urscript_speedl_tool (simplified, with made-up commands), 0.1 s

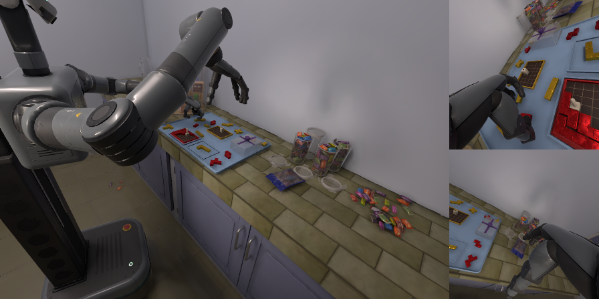R 19 226 664, 1 100 0, 90 -1 44, 96, tips 17 -11 123, 29 104 124, 6 105 125, -18 105 121. L -146 516 1123, -1 100 0, -100 -1 -8, 25, tips 17 -18 108, 27 -75 109, 6 -43 75, -13 -41 67. Base. Camera 1345, 4 54 84, 100 -8 0

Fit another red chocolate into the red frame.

right: speedl(in_tool([0.000, 0.000, 0.000, 0.00, 0.00, 0.00]), a=5)
right: rq_move(0)
right: set_thumb([0.000, 0.000, 0.000])
right: set_index([0.000, 0.000, 0.000])
right: set_middle([0.000, 0.000, 0.000])
right: set_ring([0.000, 0.000, 0.000])
left: speedl(in_tool([-0.118, -0.209, 0.000, -0.01, 0.01, -1.32]), a=5)
left: rq_move(188)
left: set_thumb([0.000, 0.000, 0.000])
left: set_index([0.000, 0.000, 0.000])
left: set_middle([0.000, 0.000, 0.000])
left: set_ring([0.000, 0.000, 0.000])
set_base([0.000, 0.000, 0.00])
